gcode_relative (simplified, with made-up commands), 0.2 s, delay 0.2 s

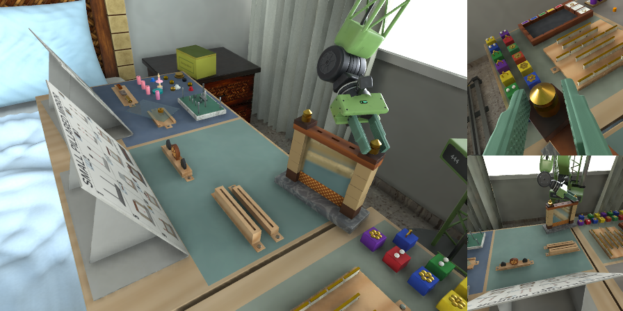R 612 170 220, -14 89 -44, 99 15 1, 34. Base. Camera 957 686 585, -6 -80 -59, -100 4 4

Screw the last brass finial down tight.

G91 G1 X-0.4 Y-1.3 Z-0.6 A-7.9 B-1.2 C0.1 S33.8
